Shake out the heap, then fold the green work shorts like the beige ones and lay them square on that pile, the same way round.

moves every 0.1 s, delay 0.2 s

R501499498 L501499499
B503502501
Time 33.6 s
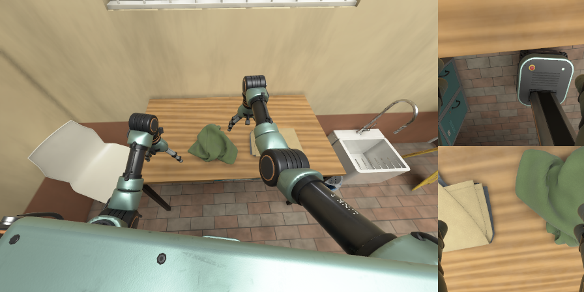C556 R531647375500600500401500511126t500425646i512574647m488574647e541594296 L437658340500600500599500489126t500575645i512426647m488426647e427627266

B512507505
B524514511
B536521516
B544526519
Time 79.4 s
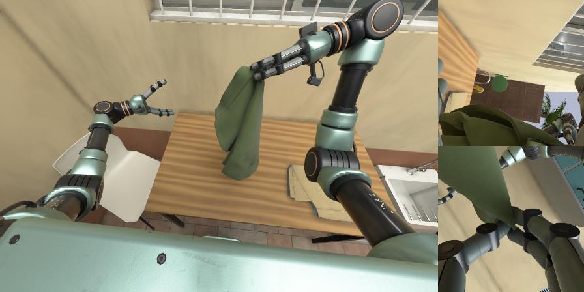C556 R523553339407534486496453412000t500491645i512503647m488503647e572594296 L443616391588509547503401512126t500575645i512426647m488426647e404609284

hold
hold
hold
hold
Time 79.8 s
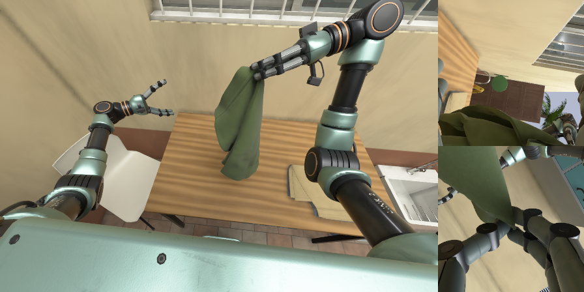C556 R523553339407534486496453412000t500491645i512503647m488503647e572594296 L443616391588509547503401512126t500575645i512426647m488426647e404609284

hold
hold
hold
hold
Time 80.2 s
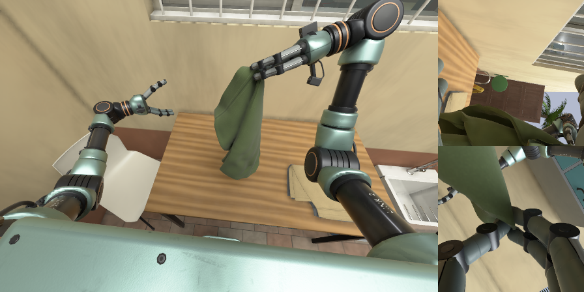C556 R523553339407534486496453412000t500491645i512503647m488503647e572594296 L443616391588509547503401512126t500575645i512426647m488426647e404609284

hold
hold
hold
hold
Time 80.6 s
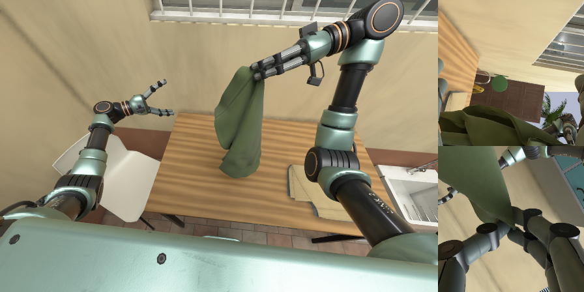C556 R523553339407534486496453412000t500491645i512503647m488503647e572594296 L443616391588509547503401512126t500575645i512426647m488426647e404609284

hold
hold
hold
hold
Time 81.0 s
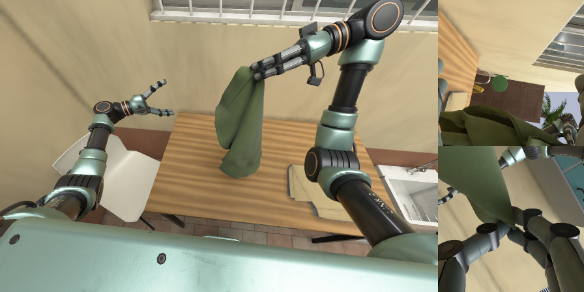C556 R523553339407534486496453412000t500491645i512503647m488503647e572594296 L443616391588509547503401512126t500575645i512426647m488426647e404609284

hold
hold
hold
hold
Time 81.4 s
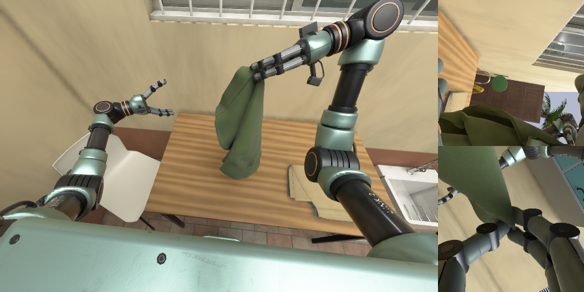C556 R523553339407534486496453412000t500491645i512503647m488503647e572594296 L443616391588509547503401512126t500575645i512426647m488426647e404609284

hold
hold
hold
hold
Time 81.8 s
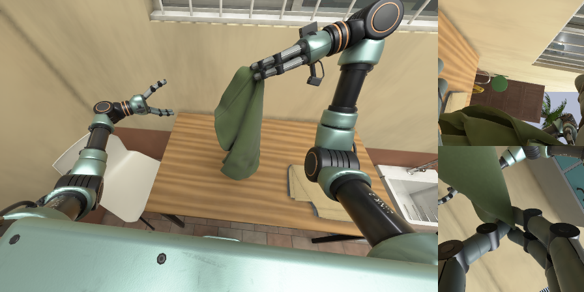C556 R523553339407534486496453412000t500491645i512503647m488503647e572594296 L443616391588509547503401512126t500575645i512426647m488426647e404609284

hold
hold
hold
hold
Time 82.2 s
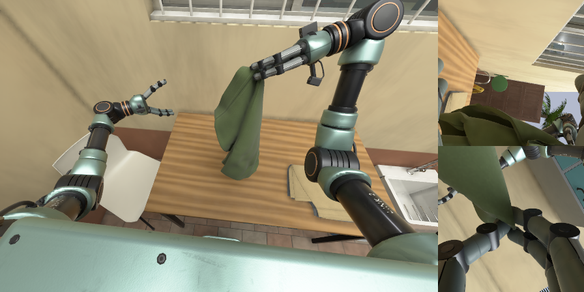C556 R523553339407534486496453412000t500491645i512503647m488503647e572594296 L443616391588509547503401512126t500575645i512426647m488426647e404609284

hold
hold
hold
hold
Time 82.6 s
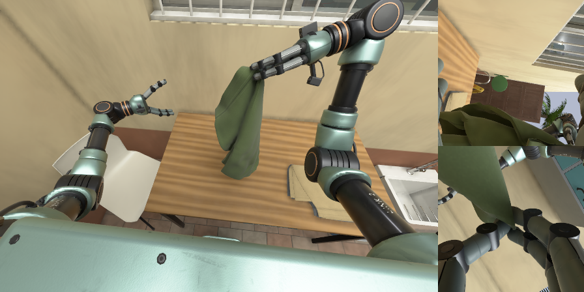C556 R523553339407534486496453412000t500491645i512503647m488503647e572594296 L443616391588509547503401512126t500575645i512426647m488426647e404609284

hold
hold
hold
hold
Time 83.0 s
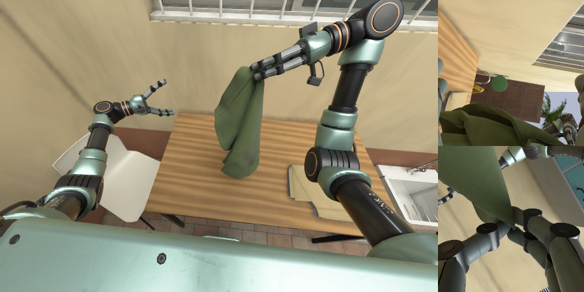C556 R523553339407534486496453412000t500491645i512503647m488503647e572594296 L443616391588509547503401512126t500575645i512426647m488426647e404609284

hold
hold
hold
hold
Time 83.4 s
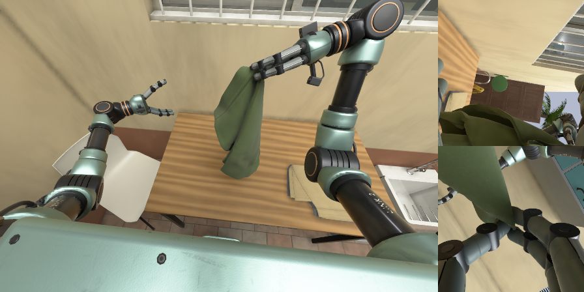C556 R523553339407534486496453412000t500491645i512503647m488503647e572594296 L443616391588509547503401512126t500575645i512426647m488426647e404609284

hold
hold
hold
hold
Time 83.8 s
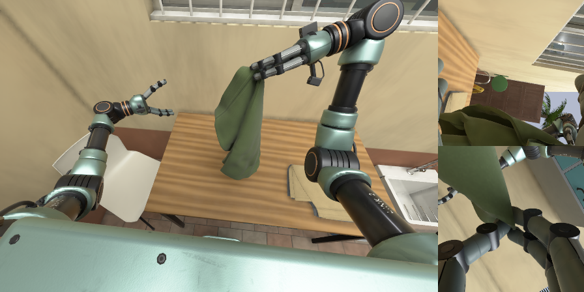C556 R523553339407534486496453412000t500491645i512503647m488503647e572594296 L443616391588509547503401512126t500575645i512426647m488426647e404609284

hold
hold
hold
hold
hold
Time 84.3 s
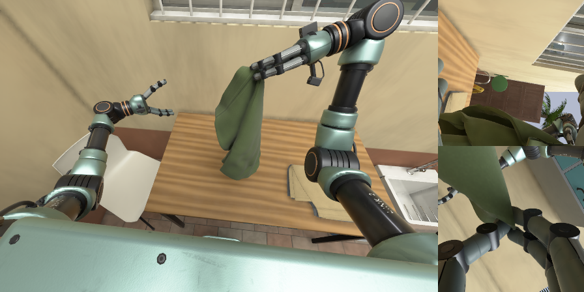C556 R523553339407534486496453412000t500491645i512503647m488503647e572594296 L443616391588509547503401512126t500575645i512426647m488426647e404609284

hold
hold
hold
hold
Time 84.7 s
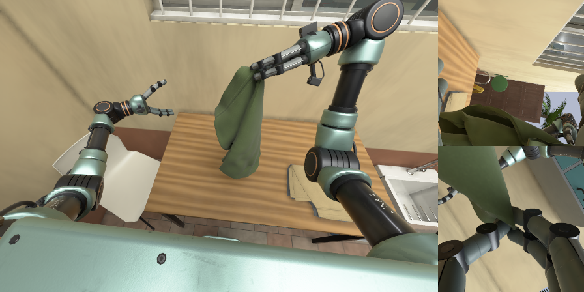C556 R523553339407534486496453412000t500491645i512503647m488503647e572594296 L443616391588509547503401512126t500575645i512426647m488426647e404609284

hold
hold
L505499491502502498500t500494500i500506500m500506500
L510499482504504495500t500488500i500512500m500512500
L515499472505506491500t500488500i500512500m500512500
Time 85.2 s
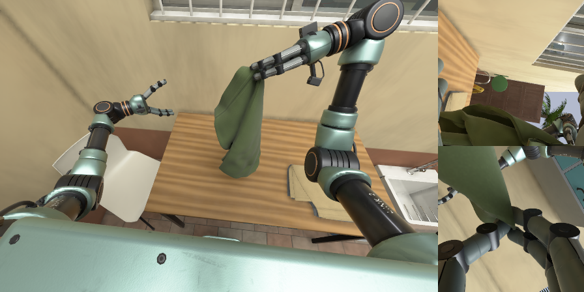C556 R523553339407534486496453412000t500491645i512503647m488503647e572594296 L443615391588508547503401512126t500575645i512426647m488426647e404609284

L519498466506508488500t500490500i500511500m500511500
L521498465507509487500t500493500i500511500m500511500
L522498467508509486500t500495500i500511500m500511500
L522498470507509487500t500495500i500511500m500511500
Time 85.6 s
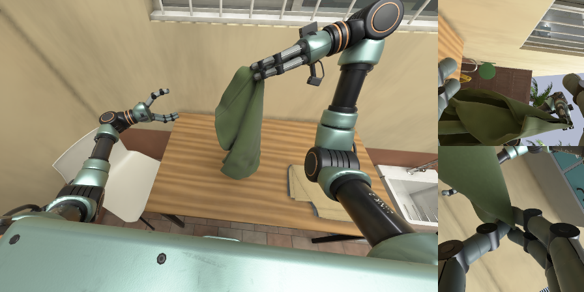C556 R523553339407534486496453412000t500491645i512503647m488503647e572594296 L450615379592492538490401505104t500561646i512440647m488440647e404613278

L521498473507509487500t500494500i500511500m500511500
L522497475507510486500t500493500i500511500m500511500
L522497477507510487500t500492500i500510500m500510500
L524495479506509487500t500491500i500505500m500505500
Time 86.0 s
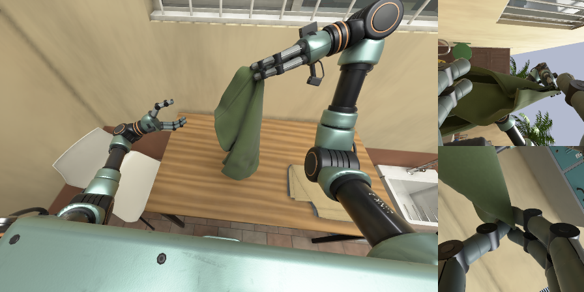C556 R523553340407534486496453412000t500491645i512503647m488503647e572594297 L458614367592471524470405497084t500555646i512453647m488453647e410618274

L527494480504509486500t500491500i500504500m500504500
L531492479502509485500t500491500
L532490480501509486500t500501500i500503500m500503500
L532488482501509486500t500493499i500509499m500509499
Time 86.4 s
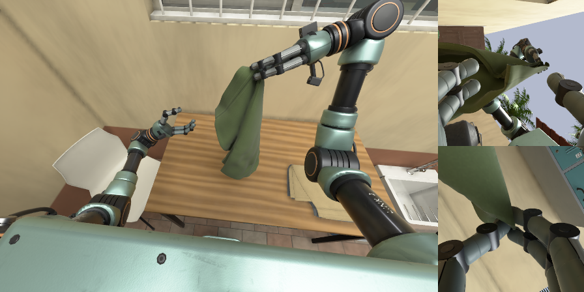C556 R523553339407534486496453412000t500491645i512503647m488503647e572594296 L468612359588453511453412495069t500546646i512460647m488460647e420622274

L529487485501509486500t500499500i500501500m500501500
L523488489501507488500t500490499i500505499m500505499
L516491493501505491500t500499500i500496500m500496500
L508494496
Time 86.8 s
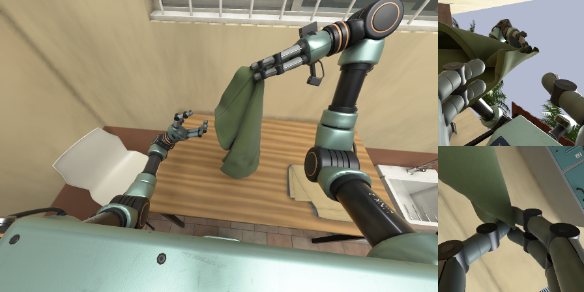C556 R523553339407534486496453412000t500491645i512503647m488503647e572594297 L481607351575434499434425502057t500540646i512466647m488466647e433624274

L502497498500501499500
hold
hold
hold
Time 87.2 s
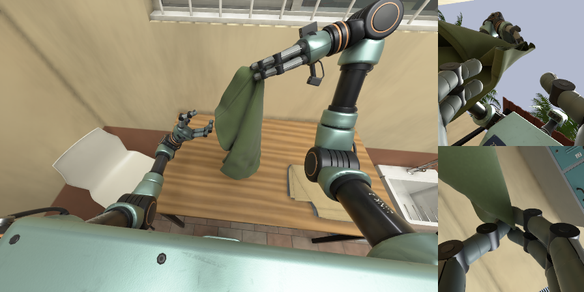C556 R523553339407534486496453412000t500491645i512503647m488503647e572594296 L484605350571429496429429504058t500539646i512463646m488463646e438624275

hold
hold
L499499499
hold
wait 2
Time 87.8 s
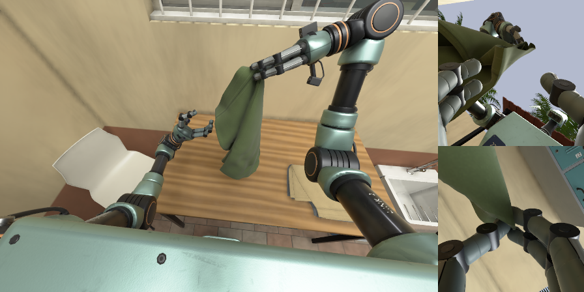C556 R523553339407534486496453412000t500491645i512503647m488503647e572594296 L484605350571429496430429504059t500539646i512462646m488462646e438624275

hold
hold
hold
hold
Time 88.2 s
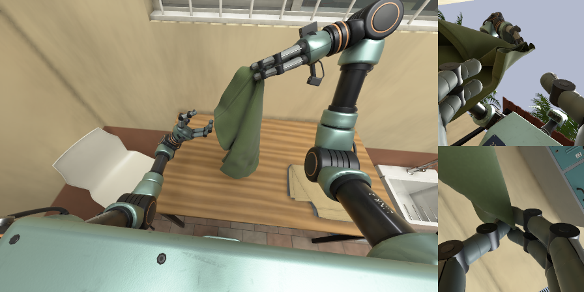C556 R523553339407534486496453412000t500491645i512503647m488503647e572594296 L484605350571429496430429504059t500539646i512462646m488462646e438624276

hold
hold
hold
hold
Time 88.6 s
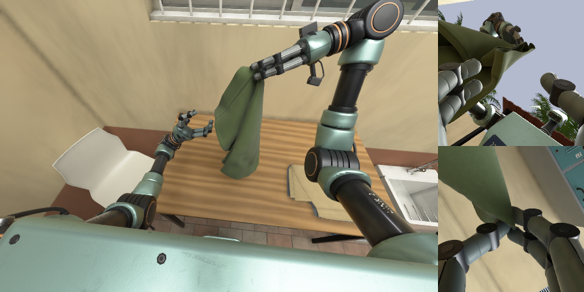C556 R523553339407534486496453412000t500491645i512503647m488503647e572594296 L484605350571429496430429504059t500539646i512462646m488462646e438624276

hold
hold
hold
hold
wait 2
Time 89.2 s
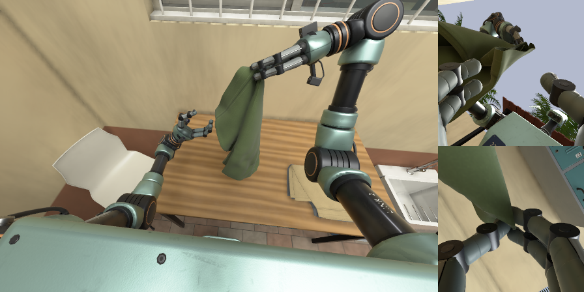C556 R523553339407534486496453412000t500491645i512503647m488503647e572594296 L484605350571429496430429504059t500539646i512462646m488462646e438624276

hold
hold
hold
hold
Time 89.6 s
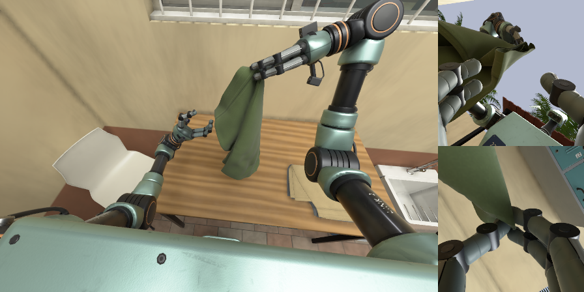C556 R523553339407534486496453412000t500491645i512503647m488503647e572594296 L484605350571429496430429504059t500539646i512462646m488462646e438624276

hold
hold
hold
hold
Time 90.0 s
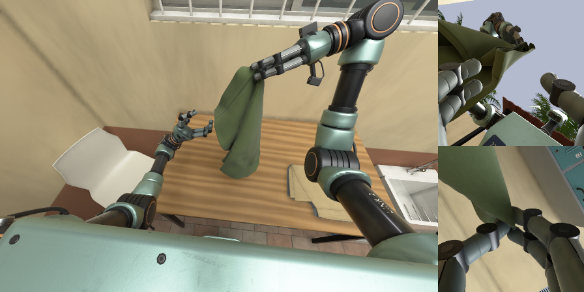C556 R523553339407534486496453412000t500491645i512503647m488503647e572594296 L484605350571429496430429504059t500539646i512462646m488462646e438624276

hold
L502497497t500497500i500502500m500502500
L504494495t500489500i500511500m500511500
L507491493t500494499i500504500m500504500
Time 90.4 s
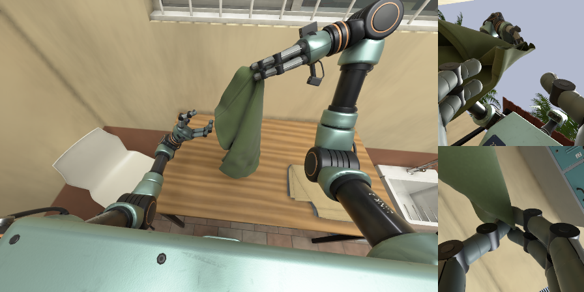C556 R523553339407534486496453412000t500491645i512503647m488503647e572594296 L484605350571429496430429504059t500539646i512462646m488462646e438624276

L509489492t500498500
L510488492t500498500i500501500m500501500
L510489493t500490498i500508499m500508499
L508490494t500497500i500503500m500503500
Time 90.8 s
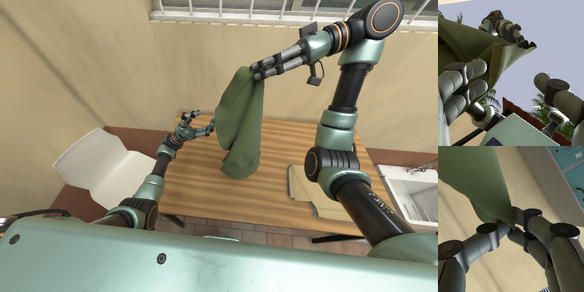C556 R523553339407534486496453412000t500491645i512503647m488503647e572594297 L488602348571429496430429504048t500533645i512467647m488467647e439626273

L506492495t500497500i500503500m500503500
Lt500490498i500508499m500508499
Lt500497500i500502500m500502500
Lt500502500i500500501m500500501
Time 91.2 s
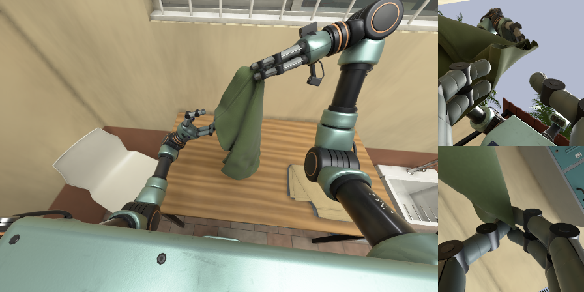C556 R523553339407534486496453412000t500491645i512503647m488503647e572594297 L491598346571429496430429504039t500528645i512472646m488472646e441627270

Lt500507502i500497501m500497501
Lt500505501
hold
hold
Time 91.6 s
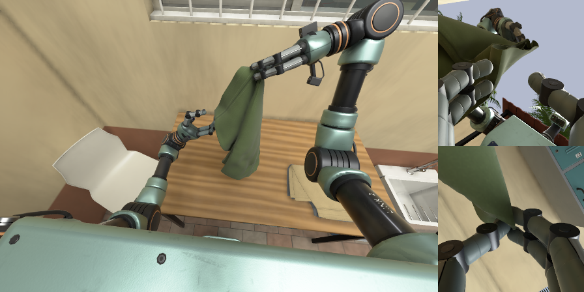C556 R523553339407534486496453412000t500491645i512503647m488503647e572594297 L491598346571429496430429504036t500527645i512474647m488474647e442627270

hold
hold
L501501499
L503503499
L506502499
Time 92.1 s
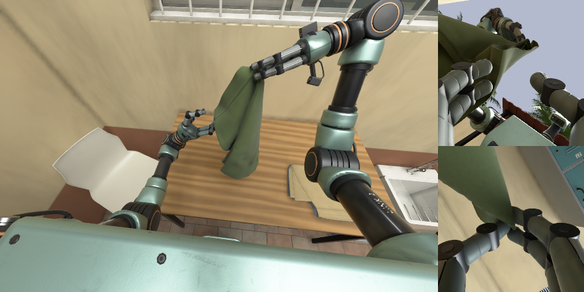C556 R523553339407534486496453412000t500491645i512503647m488503647e572594297 L491598346571429496430429504038t500528645i512473647m488473647e442627270

L508501500
L509497500
L508493499
L507490498
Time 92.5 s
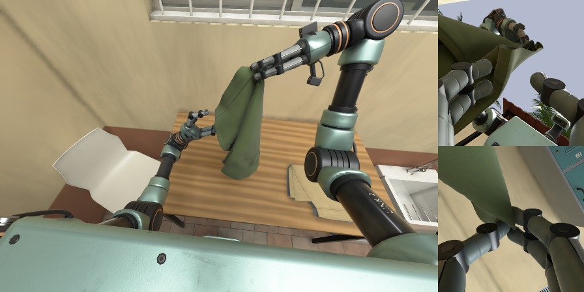C556 R523553339407534486496453412000t500491645i512503647m488503647e572594297 L493600347571429496430429504038t500528645i512473647m488473647e443626270

L505490498
L504491499
L503493499
hold
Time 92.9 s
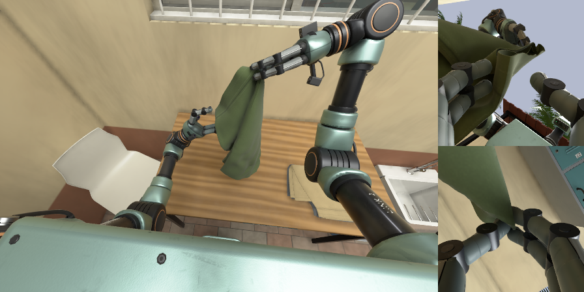C556 R523553339407534486496453412000t500491645i512503647m488503647e572594297 L496596347571430496430429504038t500528645i512473647m488473647e445626270

hold
hold
hold
hold
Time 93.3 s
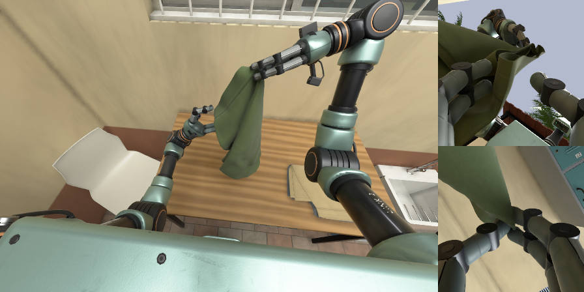C556 R523553339407534486496453412000t500491645i512503647m488503647e572594297 L497595347571429496430429504038t500528645i512473647m488473647e446626270

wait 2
L500499498
hold
Lt500495500i500506500m500506500
hold
Lt500495500
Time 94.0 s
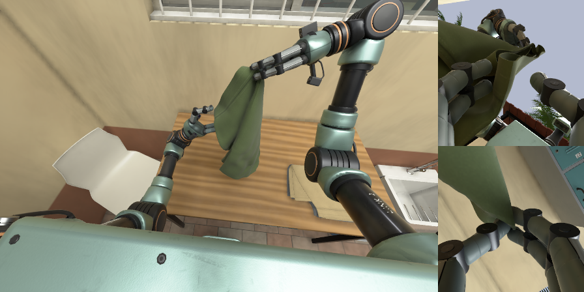C556 R523553339407534486496453412000t500491645i512503647m488503647e572594297 L497595347571429496430429504038t500528645i512473647m488473647e446626270

Lt500495500i500506500m500506500
Lt500495500i500506500m500506500
Lt500495500i500506500m500506500
Lt500495500i500506500m500506500
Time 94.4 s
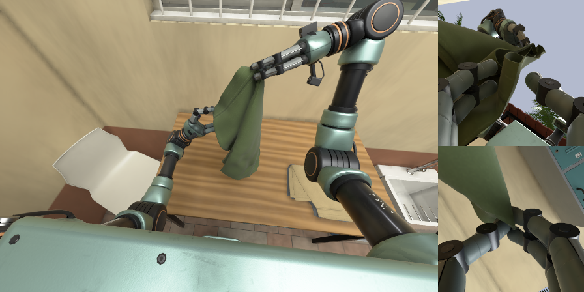C556 R523553339407534486496453412000t500491645i512503647m488503647e572594297 L497595347571429496430429504028t500523645i512479647m488479647e446626270

Lt500495500i500506500m500506500
Lt500495500i500506500m500506500
Lt500495500i500506500m500506500
Lt500495500i500506500m500506500
